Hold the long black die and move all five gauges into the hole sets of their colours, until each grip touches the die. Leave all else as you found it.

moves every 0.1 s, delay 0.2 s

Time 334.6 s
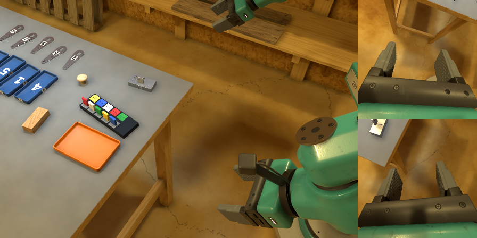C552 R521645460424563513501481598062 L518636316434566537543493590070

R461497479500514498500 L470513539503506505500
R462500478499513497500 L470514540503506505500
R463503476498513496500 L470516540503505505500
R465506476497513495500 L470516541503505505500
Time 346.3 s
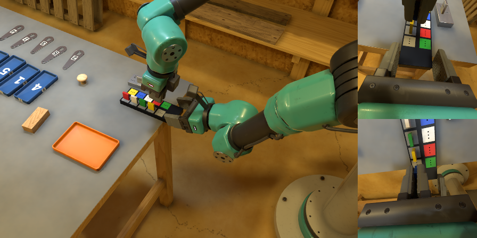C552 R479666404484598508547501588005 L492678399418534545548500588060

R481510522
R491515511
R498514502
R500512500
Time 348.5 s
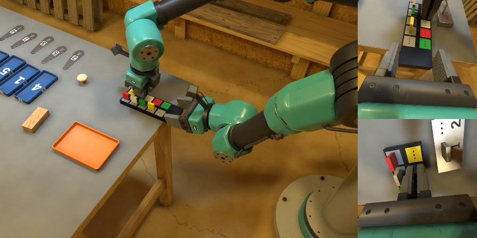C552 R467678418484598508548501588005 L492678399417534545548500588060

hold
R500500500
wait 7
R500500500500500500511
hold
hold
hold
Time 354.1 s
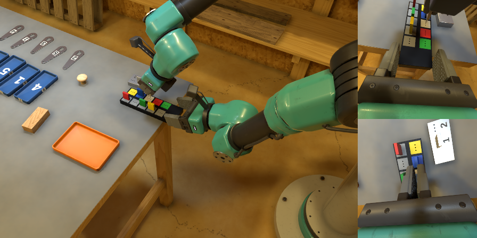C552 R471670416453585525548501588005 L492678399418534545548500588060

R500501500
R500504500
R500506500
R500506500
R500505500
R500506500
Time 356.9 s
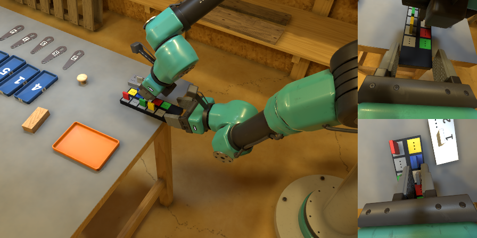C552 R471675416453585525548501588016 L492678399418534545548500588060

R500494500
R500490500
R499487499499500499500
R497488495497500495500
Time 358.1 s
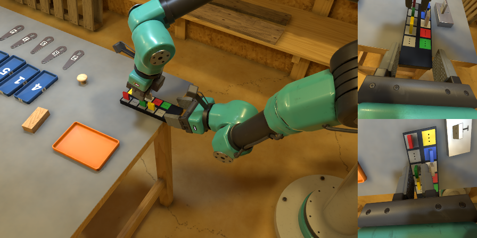C552 R468670409474596513547501588016 L492678399418534545548500588060

R500515499500500500500
R500510500
R500505500
hold
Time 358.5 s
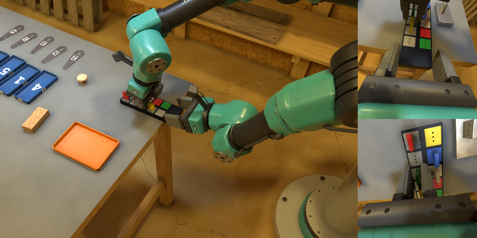C552 R468677409477597512548501588016 L492678399418534545548500588060

R500500500
R500500500500500500484
R500500500
hold
hold
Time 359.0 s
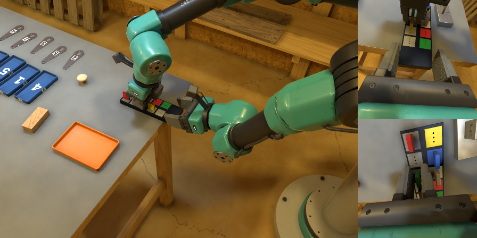C552 R467678409477596512548501588015 L492678399418534545548500588060

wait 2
R500497500
R500494500
R500489500
R500485500
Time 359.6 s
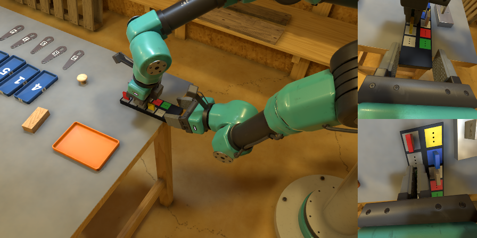C552 R467678409477596512548501588005 L492678399418534545548500588060

R500482500
R501482500
R504483500
R508487500
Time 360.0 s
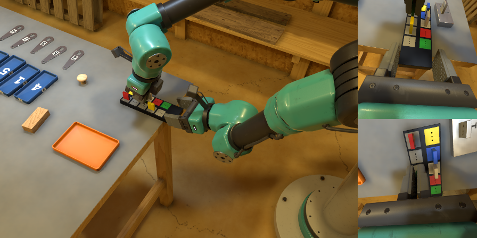C552 R468672409477596512548501588005 L492678399418534545548500588060

R517491501
R526496501
R531499501
R529503500
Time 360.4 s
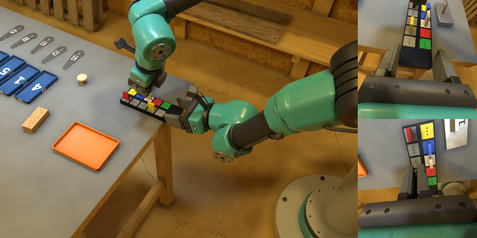C552 R471666409477596512548501588005 L492678399418534545548500588060

R520509500
R510514500
R503515500
R501513500
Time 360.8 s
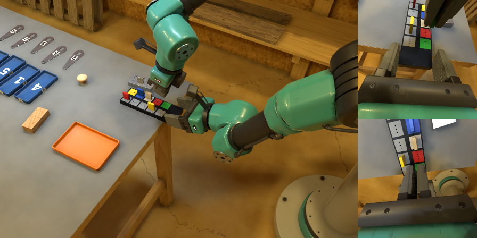C552 R483667409476596512548501588005 L492678399418534545548500588060

R500508500
R500504500
hold
hold
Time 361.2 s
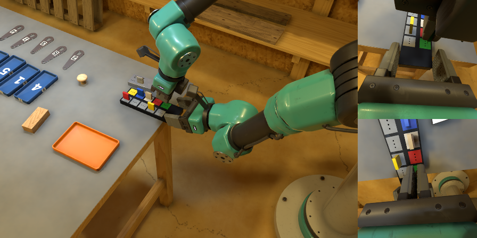C552 R484673409477597512548501588005 L492678399418534545548500588060

hold
R499501500
R499503499
R500505499
R500505500
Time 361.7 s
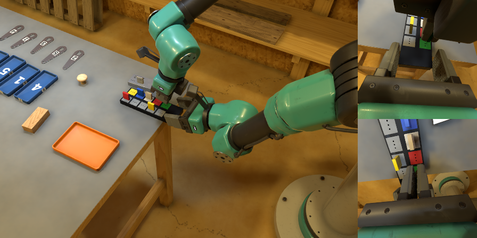C552 R484674409477597512548501588005 L492678399418534545548500588060

R500506500
R500506500
R500507500
R500506500
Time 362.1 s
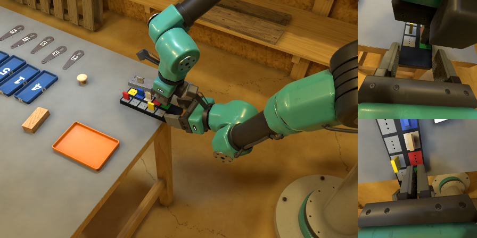C552 R484676409477597512548501588005 L492678399418534545548500588060

R500505500
R500505500
hold
hold
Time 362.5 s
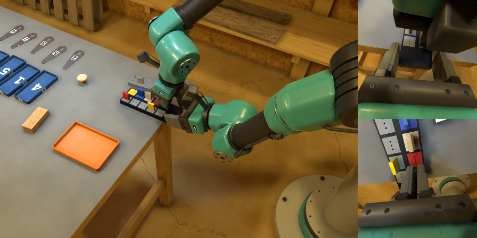C552 R484678409477597512548501588005 L492678399418534545548500588060

hold
hold
R500500500
hold
hold
hold
R500500500500500500511
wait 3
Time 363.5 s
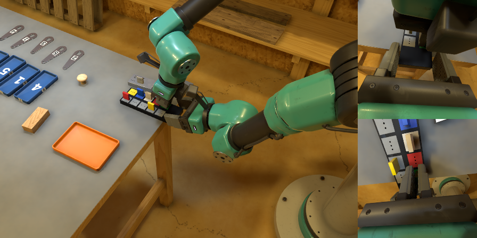C552 R484678409477597512548501588012 L492678399418534545548500588060

R500498500
R500495500
R500490500
R500484500
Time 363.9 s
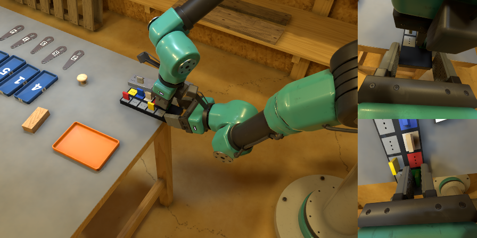C552 R484677409477597512548501588016 L492678399418534545548500588060

R496482499
R487485495
R480491493
R479498493
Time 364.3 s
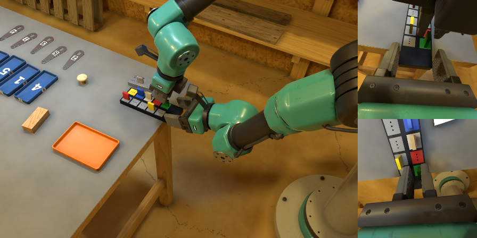C552 R482671408477597512548501588016 L492678399418534545548500588060

R482505494
R489512496
R495516499
R498517500
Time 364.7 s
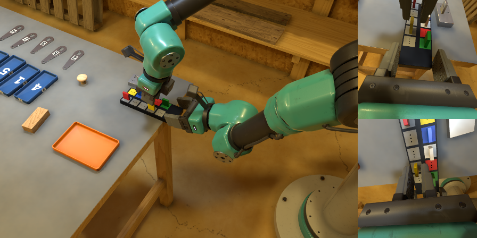C552 R474671405477597512548501588016 L492678399418534545548500588060

R500514500
R501509499
R500503500
hold
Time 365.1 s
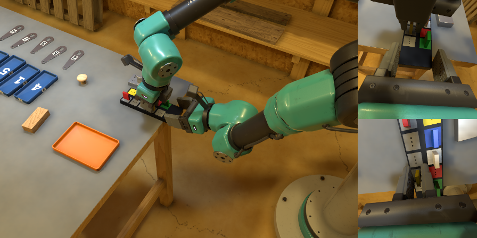C552 R474677405477597512548501588016 L492678399418534545548500588060

R500500500500500500484
hold
R500500500
hold
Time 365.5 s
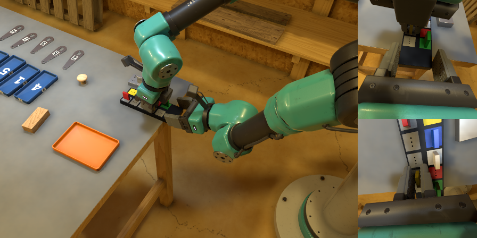C552 R474678405477597512548501588009 L492678399418534545548500588060

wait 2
R500497500
R500494500
R500489500
R500485500
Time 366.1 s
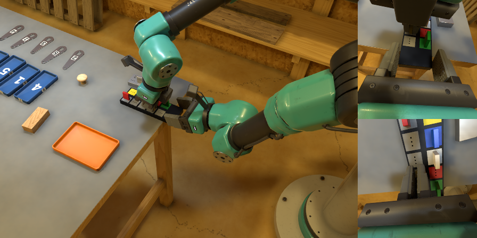C552 R474677405477597512548501588005 L492678399418534545548500588060

R500482500
R500482500
R498483503
R494486507
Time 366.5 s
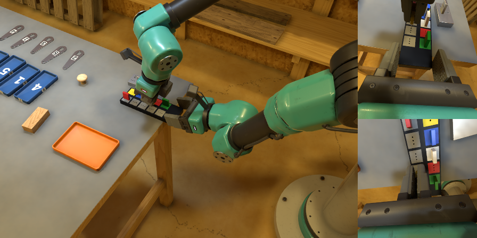C552 R474671405477596512548501588005 L492678399418534545548500588060

R485492518
R475496529
R471501534
R472504532
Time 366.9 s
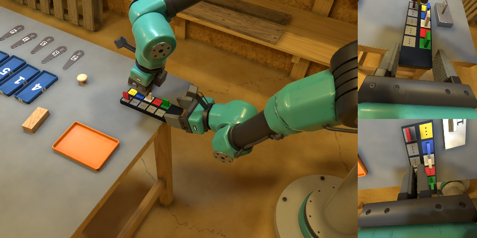C552 R469666411477597512548501588005 L492678399418534545548500588060

R481510521
R490514510
R497514503
R500513501
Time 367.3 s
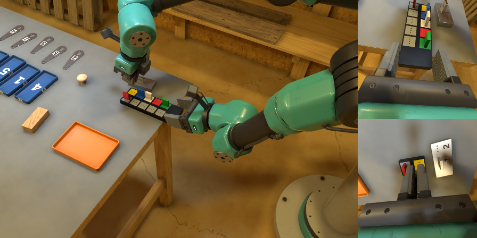C552 R459668422477597512548501588005 L492678399418534545548500588060

R500509500
R500504499
hold
R500500500
